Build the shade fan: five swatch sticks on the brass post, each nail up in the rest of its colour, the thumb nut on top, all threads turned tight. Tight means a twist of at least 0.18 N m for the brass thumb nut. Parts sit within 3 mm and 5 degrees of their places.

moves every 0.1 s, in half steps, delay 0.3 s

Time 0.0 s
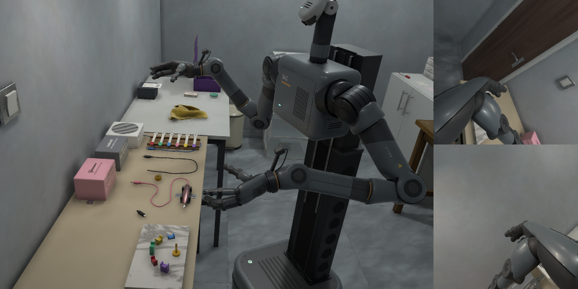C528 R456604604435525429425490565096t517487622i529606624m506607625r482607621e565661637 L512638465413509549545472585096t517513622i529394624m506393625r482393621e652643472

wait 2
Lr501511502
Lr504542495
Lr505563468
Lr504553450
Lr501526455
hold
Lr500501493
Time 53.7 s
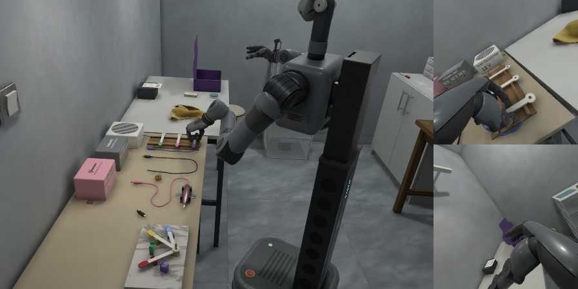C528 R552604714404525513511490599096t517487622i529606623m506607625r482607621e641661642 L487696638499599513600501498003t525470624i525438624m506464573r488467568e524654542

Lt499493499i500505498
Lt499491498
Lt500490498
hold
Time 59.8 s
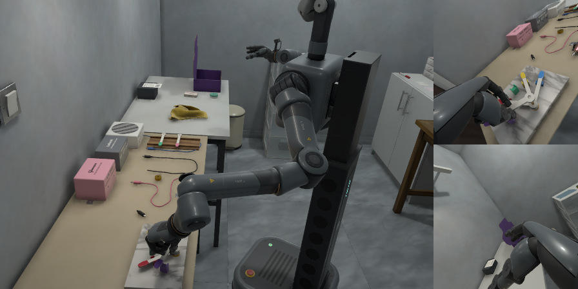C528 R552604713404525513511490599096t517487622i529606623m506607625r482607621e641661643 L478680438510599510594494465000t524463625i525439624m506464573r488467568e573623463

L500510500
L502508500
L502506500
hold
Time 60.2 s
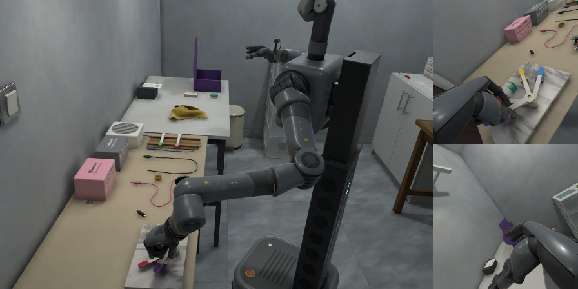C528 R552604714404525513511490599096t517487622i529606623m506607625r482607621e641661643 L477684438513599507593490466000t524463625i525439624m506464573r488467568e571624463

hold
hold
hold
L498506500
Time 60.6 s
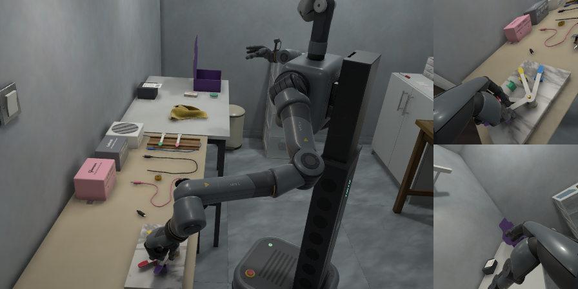C528 R552604714404525513511490599096t517487622i529606623m506607625r482607621e641661643 L478686438513599507593490466000t524463625i525439624m506464573r488467568e571625463

L498512500
L500514500
L500512500
L500508500
L498502502
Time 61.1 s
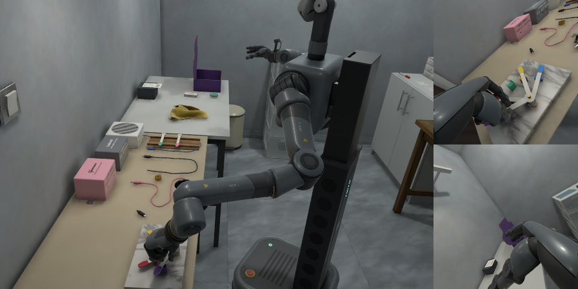C528 R552604714404525513511490599096t517487622i529606623m506607625r482607621e641661643 L477687438513599507593490466000t524463625i525439624m506464573r488467568e571625464

L498500502
hold
Lt502504500i500497500
Lt504502499
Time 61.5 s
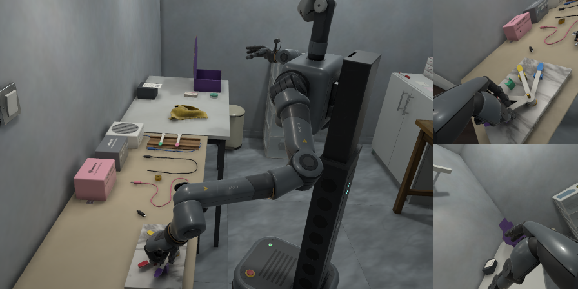C528 R552604713404525513511490599096t517487622i529606623m506607625r482607621e641661643 L477689438513599507593490466000t524464625i525440624m506464573r488467568e570626464

Lt505502499
Lt504503499i500497500
Lt502505500
Lt498507501i500499500
L502500498t497504500
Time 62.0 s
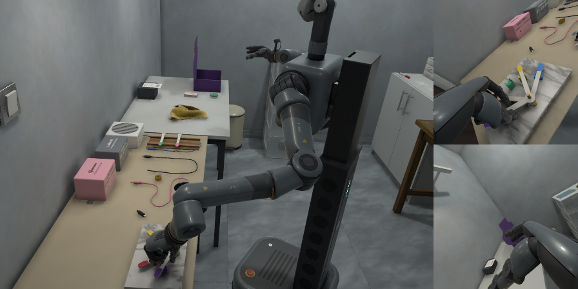C528 R552604713404525513511490599096t517487622i529606623m506607625r482607621e641661643 L477689438513599507593490466000t527467625i525437624m506464573r488467568e570626464

Lt497500500i500502501
Lt498498499i500502500
hold
Li500501500
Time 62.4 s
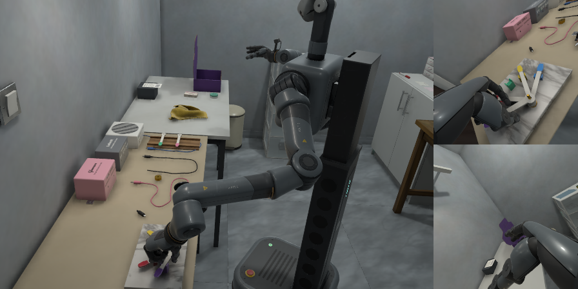C528 R552604714404525513511490599096t517487622i529606623m506607625r482607621e641661643 L477689438513599507593490466007t527473625i525436624m506464573r488467568e570626464

Li500500501
hold
L500498500
L500484502
L499468508
L495458531500498500500
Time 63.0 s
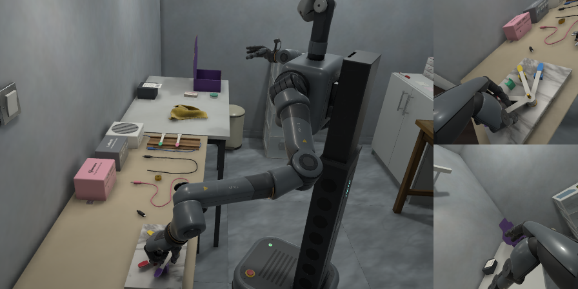C528 R552604714404525513511490599096t517487622i529606623m506607625r482607621e641661643 L477689438513599507593490466004t525471624i525437625m506464573r488467568e570626464

L490458557500496500500
L485470588500496500500
L480486615502496502500e523500504
L479496625502494502500
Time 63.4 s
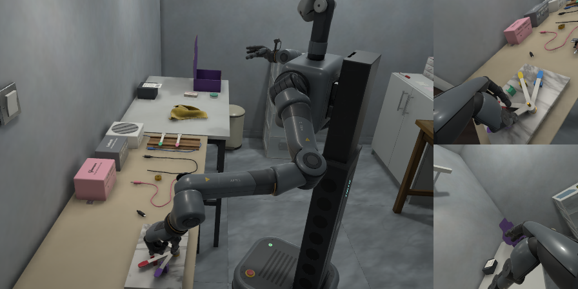C528 R552604713404525513511490599096t517487622i529606623m506607625r482607621e641661643 L477682443513599507594490467004t525471624i525437625m506464573r488467568e573624463

L479498625502494500500
L477498623502494500500
L477498623502494502500
L479498623502494502500
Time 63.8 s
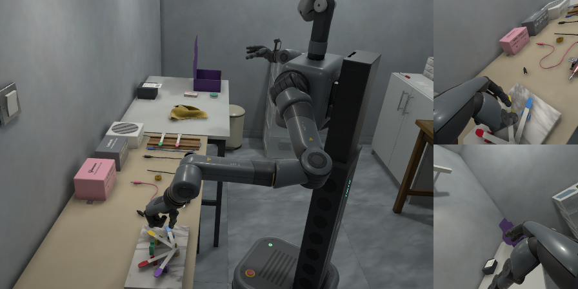C528 R552604714404525513511490599096t517487622i529606623m506607625r482607621e641661643 L472679467512599508595490471004t525471624i525437625m506464573r488467568e577624464

L479500621502494500500
L477498623502494500500
L477498623500492502500
L479498623500492502500
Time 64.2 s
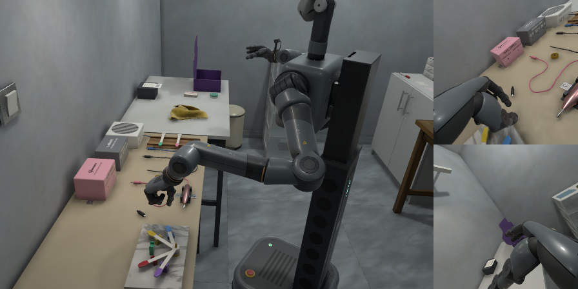C528 R552604714404525513511490599096t517487622i529606623m506607625r482607621e641661643 L468679493512599509596491475004t525471624i525437625m506464573r488467568e574628466

L481498623502494502500
L481500623502494502500
L481500623502494502500
L481500623502494502500
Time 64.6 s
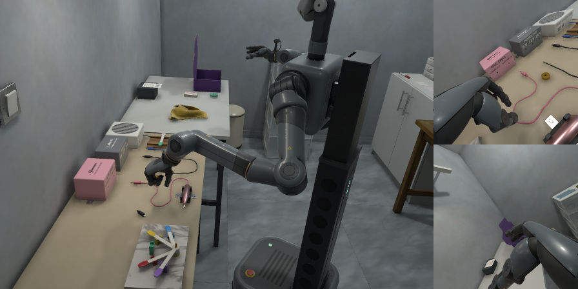C528 R552604714404525513511490599096t517487622i529606623m506607625r482607621e641661643 L463678517511599510598491480004t525471624i525437625m506464573r488467568e564635470

L483500623502496502500
L483500625502496502500
L485500624502494502500
L485500624502494502500
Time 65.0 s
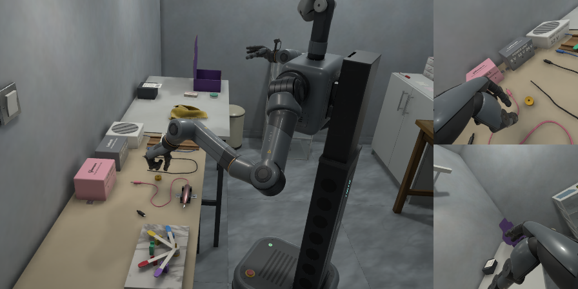C528 R552604713404525513511490599096t517487622i529606623m506607625r482607621e641661643 L459678547509599512599493484004t525471624i525437625m506464573r488467568e550643479

L487500622502496504500
L487502624500496504500
L487502624500494504500
L487500624
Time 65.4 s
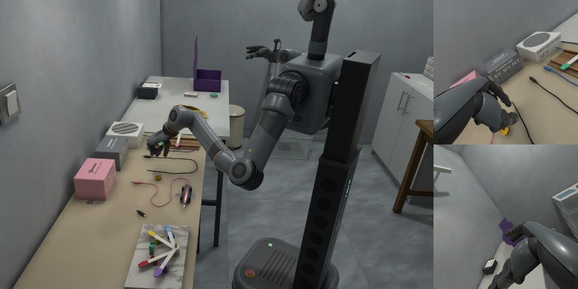C528 R552604714404525513511490599096t517487622i529606623m506607625r482607621e641661643 L455678573507599513599494488004t525471624i525437625m506464573r488467568e535650495

L487500624502496504500
L487500624502494504500
L487502624500494504500
L487508620500494504500e471474602
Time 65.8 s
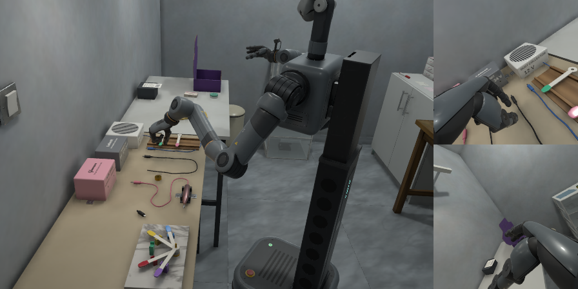C528 R552604714404525513511490599096t517487622i529606623m506607625r482607621e641661643 L452679600505599513600496492004t525471624i525437625m506464573r488467568e524653516

L486516616
L488532592502496502500
L493548563502496502500
L495548533
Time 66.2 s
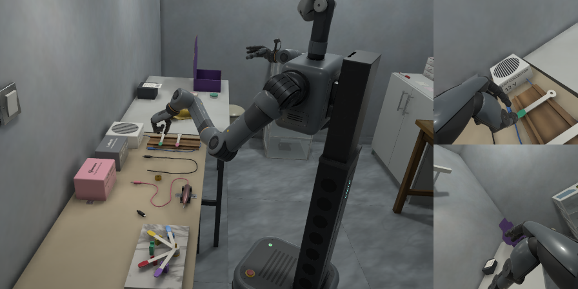C528 R552604714404525513511490599096t517487622i529606623m506607625r482607621e641661643 L449680627502599513600499496004t525471624i525437625m506464573r488467568e517650539

L497536512
L498522500
L500512498
hold
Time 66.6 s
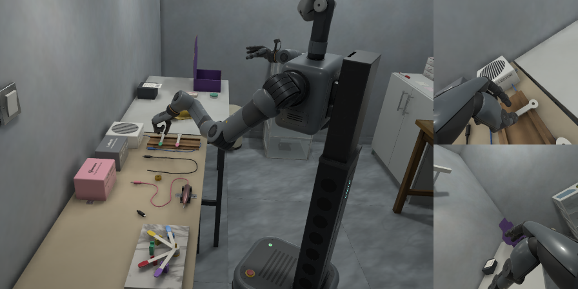C528 R552604714404525513511490599096t517487622i529606623m506607625r482607621e641661643 L447688639500599513600500498004t525471624i525437625m506464573r488467568e517645553

hold
L500500498500498500500
hold
L500500502500500500500
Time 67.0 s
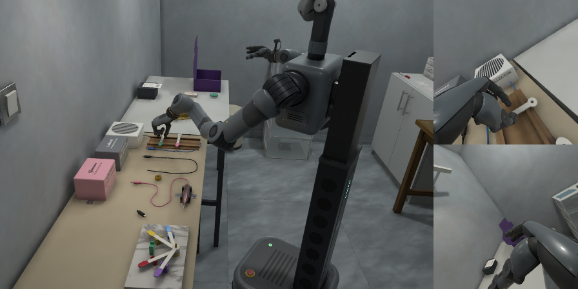C528 R552604714404525513511490599096t517487622i529606623m506607625r482607621e641661643 L447691639500599514600500498004t525471624i525437625m506464573r488467568e517646553

hold
hold
L502508500500502502500
L502518502
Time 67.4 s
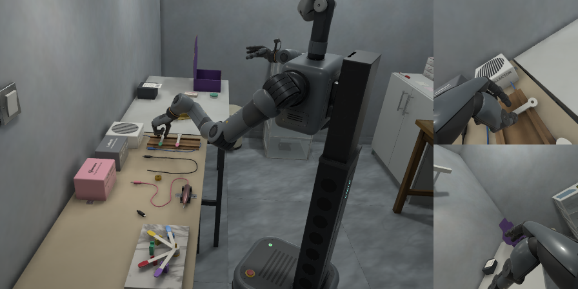C528 R552604714404525513511490599096t517487622i529606623m506607625r482607621e641661643 L447691639500599514600500499004t525471624i525437625m506464573r488467568e517646553

L500522500498500502500
L500518500
L500514500500500500500
L500508498
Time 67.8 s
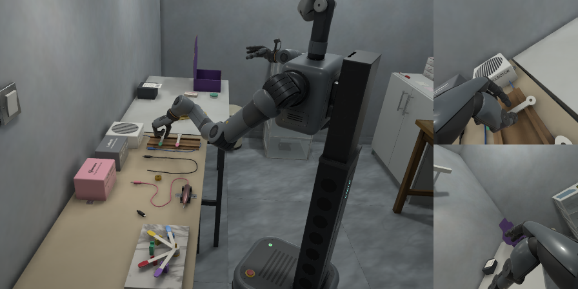C528 R552604714404525513511490599096t517487622i529606623m506607625r482607621e641661643 L447693640499599514600501498004t525471624i525437625m506464573r488467568e518646553

hold
hold
hold
Lt499496500i500505498
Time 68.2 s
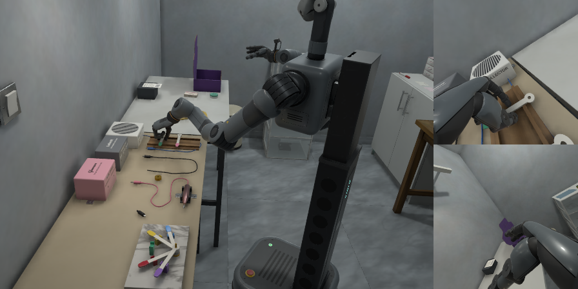C528 R552604714404525513511490599096t517487622i529606623m506607625r482607621e641661643 L447696640499599513600501498004t525471624i525437625m506464573r488467568e518646554

hold
Lt499496500i500505498
Lt500495500i500504499
hold
hold
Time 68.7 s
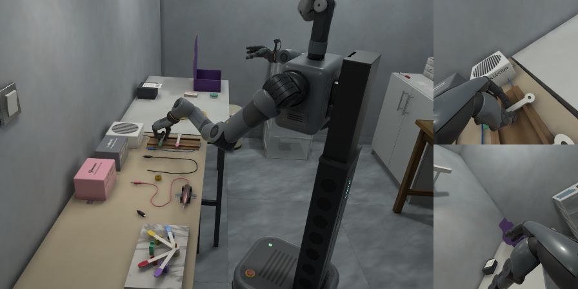C528 R552604714404525513511490599096t517487622i529606623m506607625r482607621e641661643 L447696639499599513600501498000t525468624i525441623m506464573r488467568e518646554

Lt500494499
Lt501493499i500504499
Lt501491498
Lt501490497i500505498
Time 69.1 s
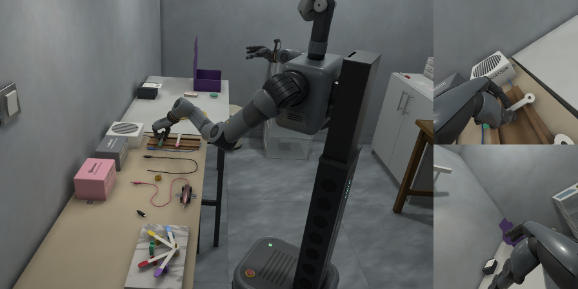C528 R552604714404525513511490599096t517487622i529606623m506607625r482607621e641661643 L447696639499599513600501498000t524467625i525442624m506464573r488467568e518646554

hold
hold
L500494500
L500488500
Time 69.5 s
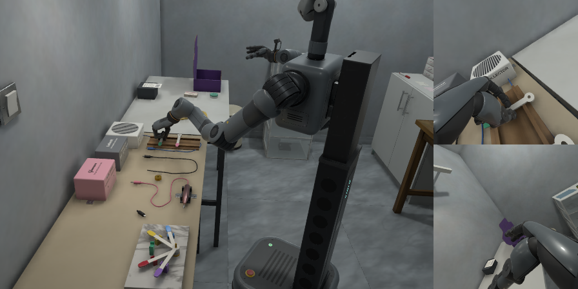C528 R552604714404525513511490599096t517487622i529606623m506607625r482607621e641661643 L447696639499599513600501498000t525464625i525440624m506464573r488467568e518646554

L500478500
L500472500
L500480500
hold
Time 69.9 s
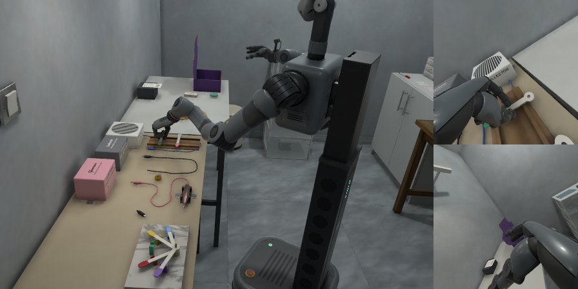C528 R552604714404525513511490599096t517487622i529606623m506607625r482607621e641661643 L447695639499599513600501498000t525464624i525440624m506464573r488467568e518646554

hold
hold
L500484498500502500500
L501468492500504500500
L503450475500510500500e488502465
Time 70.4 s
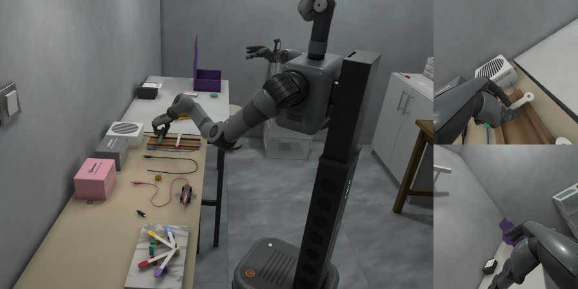C528 R552604714404525513511490599096t517487622i529606623m506607625r482607621e641661643 L447691639499599513600501498000t525464624i525440624m506464573r488467568e518646553

L505442453500516500500e488508443
L506452421500522500500e495516412
L511474394500526500500e506520389
L511490380500528500500
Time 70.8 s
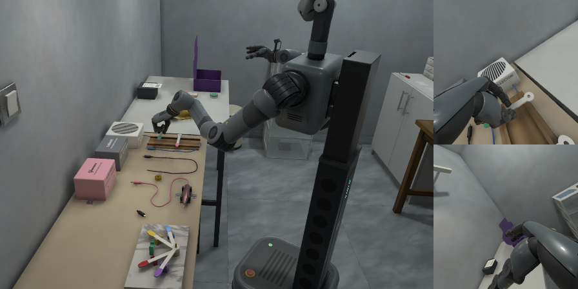C528 R552604714404525513511490599096t517487622i529606623m506607625r482607621e641661643 L448685637500599513600501494000t525464624i525440624m506464573r488467568e516646550

L513496378500528498500
L513500378500528498500
L513500380500528500500
L513502380500528500500
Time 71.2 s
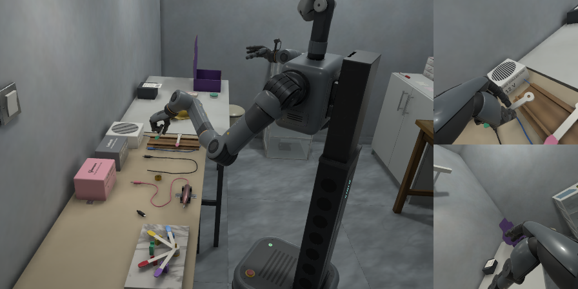C528 R552604714404525513511490599096t517487622i529606623m506607625r482607621e641661643 L449678620501599513598502479000t525464624i525440624m506464573r488467568e517650527

R502500500 L513500380500528498500
L513500380500528498500
L513500378500526500500
L513502380498526500500
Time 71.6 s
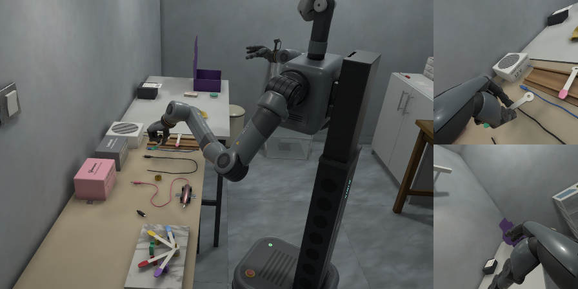C528 R552604714404525513511490599096t517487622i529606623m506607625r482607621e641661643 L453678591504599513590502456000t525464624i525440624m506464573r488467568e525648502

L511500380498528498500
L511500380500528498500
L511500378500528498500
R498500500 L513502378498528498500
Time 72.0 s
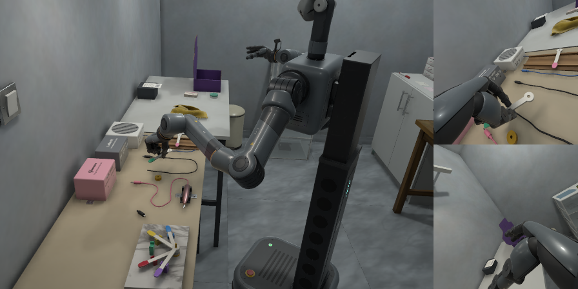C528 R552604714404525513511490599096t517487622i529606623m506607625r482607621e641661642 L455678568506599512581502441000t525464624i525440624m506464573r488467568e535637480

L513502378498530498500e537470470
L511502380500530498500
L511502380500528498500
L511502378498528498500
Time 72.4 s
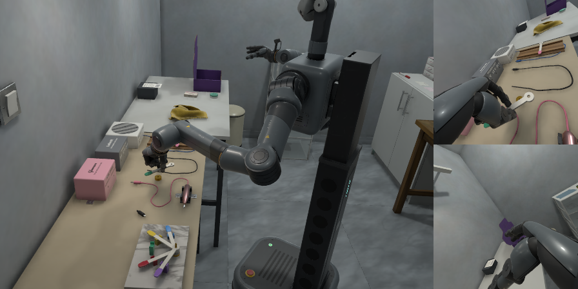C528 R552604714404525513511490599096t517487622i529606623m506607625r482607621e641661642 L458677542509599510567501425000t525464624i525440624m506464573r488467568e544624467

L513502378498530498500
L513502378500530498500
L513504378500530496500
L513504380498530496500
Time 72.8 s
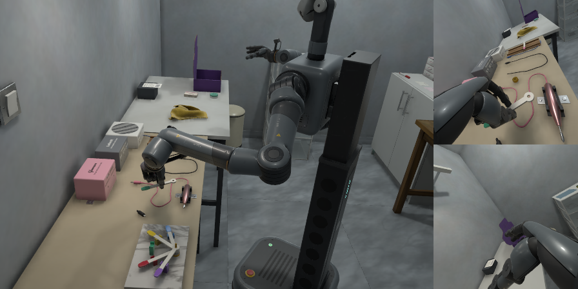C528 R552604714404525513511490599096t517487622i529606623m506607625r482607621e641661643 L461677513511599507547501412000t525464624i525440624m506464573r488467568e550622464

L513502380498530498500
L513502378498530498500
L513504380498530496500
L513504396498526496500
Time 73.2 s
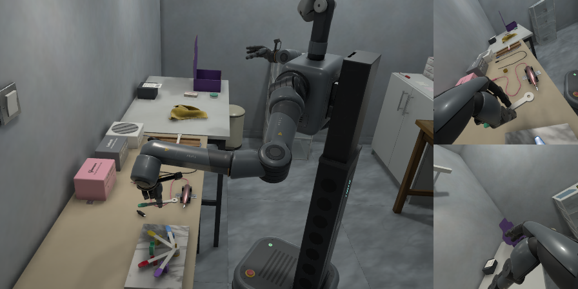C528 R552604714404525513511490599096t517487622i529606623m506607625r482607621e641661643 L464677486512599504526501403000t525464624i525440624m506464573r488467568e548620464

L511504416498520498500
L510502441498514498500
L508502463498510496500
L504502481
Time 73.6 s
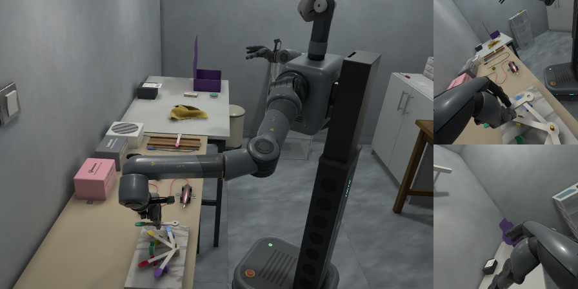C528 R552604714404525513511490599096t517487622i529606623m506607625r482607621e641661643 L466677462513599502505501400000t525464624i525440624m506464573r488467568e539616465

R502500500 L499502492498502498500
R500500500 L502502496
hold
L502500500
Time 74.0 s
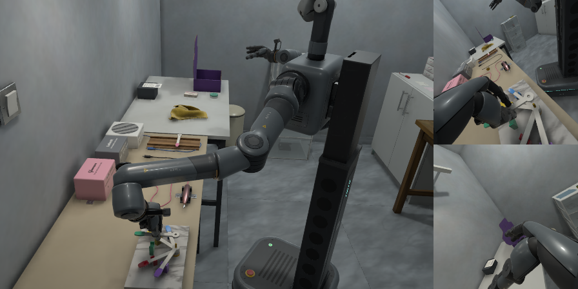C528 R552604714404525513511490599096t517487622i529606623m506607625r482607621e641661643 L468677453514599500498501400000t525464624i525440624m506464573r488467568e533615468

hold
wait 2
L498500502
hold
hold
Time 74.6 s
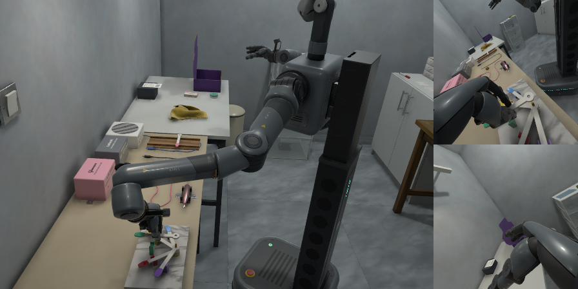C528 R552604714404525513511490599096t517487622i529606623m506607625r482607621e641661643 L468677452514599500498500400000t525464624i525440624m506464573r488467568e533615468

hold
L502514498492504503500
L504528498486506503500e515500492
L504528500488504503500
L500520504
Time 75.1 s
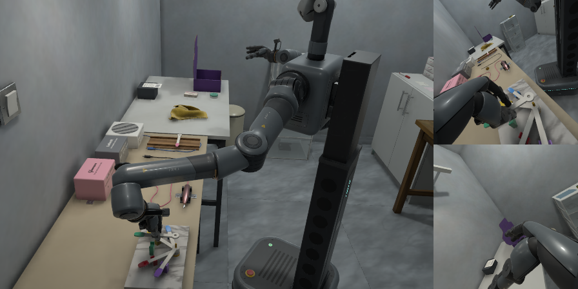C528 R552604714404525513511490599096t517487622i529606623m506607625r482607621e641661643 L468677452514599500498500400000t525464624i525440624m506464573r488467568e532615468

L501516506
L500512504
L500510502
L500508500
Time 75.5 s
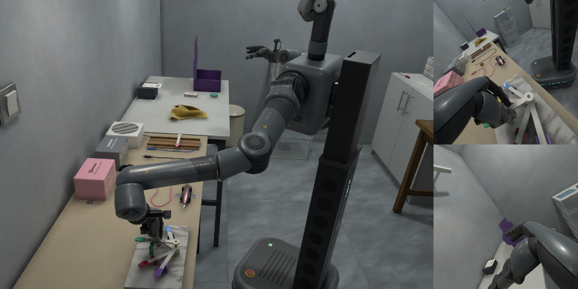C528 R552604714404525513511490599096t517487622i529606623m506607625r482607621e641661643 L468683452512599492495492400000t525464624i525440624m506464573r488467568e535616467

hold
L500502500
hold
hold
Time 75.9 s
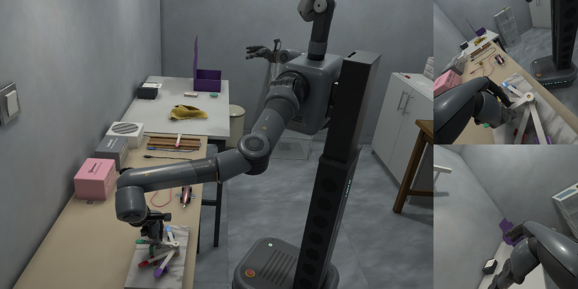C528 R552604714404525513511490599096t517487622i529606623m506607625r482607621e641661643 L468685452512599492495492400000t525464624i525440624m506464573r488467568e535617467

hold
L500502500
L500504498
L500508498
L500510500
hold
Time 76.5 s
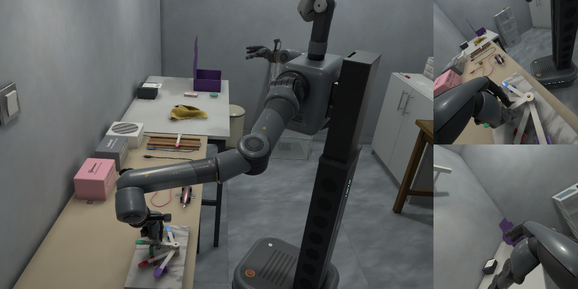C528 R552604714404525513511490599096t517487622i529606623m506607625r482607621e641661643 L468686452512599492495492400000t525464624i525440624m506464573r488467568e534617468

hold
Lt500498500
Lt500497500
Lt501504500i500498500
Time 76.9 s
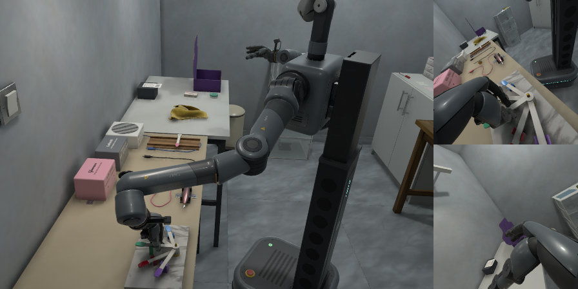C528 R552604714404525513511490599096t517487622i529606623m506607625r482607621e641661643 L468687452512599492495493400000t525464624i525440624m506464573r488467568e534618468

Lt502502499
Lt503502499
Lt502502499i500497500
Lt499503500
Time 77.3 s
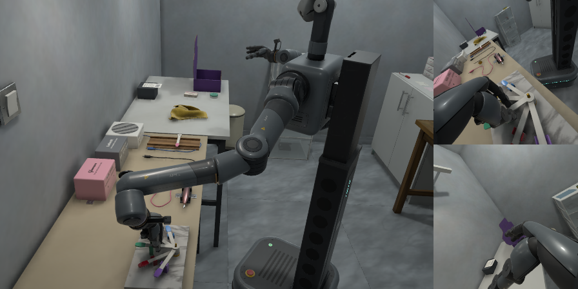C528 R552604714404525513511490599096t517487622i529606623m506607625r482607621e641661643 L468687452512599492495493400000t525466625i525441624m506464573r488467568e534618468

Li500499501
Li500501500
Li500501500
hold
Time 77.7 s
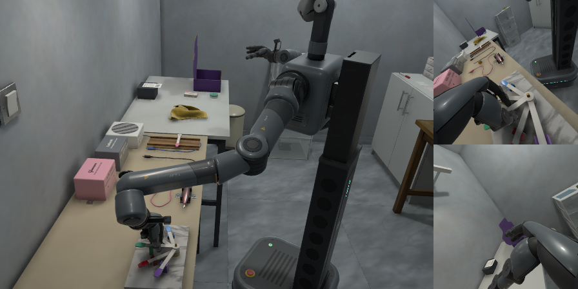C528 R552604714404525513511490599096t517487622i529606623m506607625r482607621e641661643 L468687452512599492495492400002t527469624i525437624m506464573r488467568e534618468

Li500500501
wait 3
L502486500
L500470504500498500500
L497460525500492504500
L494460553499486510500
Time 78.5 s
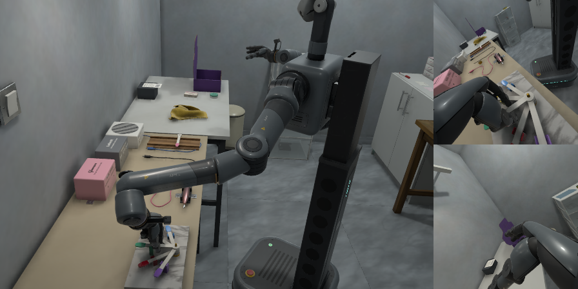C528 R552604714404525513511490599096t517487622i529606623m506607625r482607621e641661643 L468687452512599492495492400003t526470624i525437625m506464573r488467568e534618468

L493474581496480521500
L491488602493476533500
L490496612495474545500
L490498616498474553500
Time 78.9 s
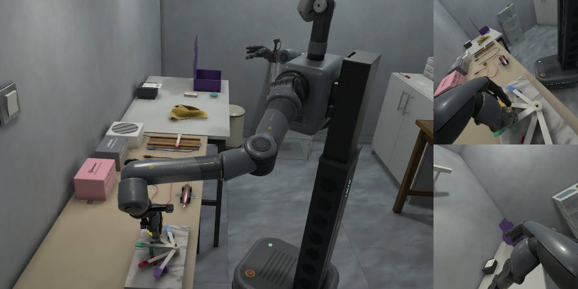C528 R551604713404525513511490599096t517487622i529606623m506607625r482607621e641661643 L467680458509599492500492400003t526470624i525437625m506464573r488467568e541616464

L488500616504474552500e592538512
L486500616511474545500
L485500618517474530500
L482500617522474518500
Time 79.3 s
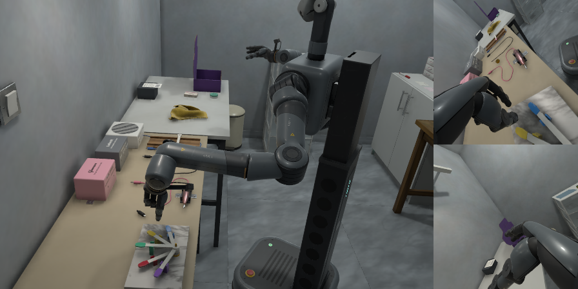C528 R552604714404525513511490599096t517487622i529606623m506607625r482607621e641661643 L464679477486598487519490402003t526470624i525437625m506464573r488467568e562621462

R500500500 L478500617524474499500
L476500617526474483500
L476500615523472469500
L476500613518472462500
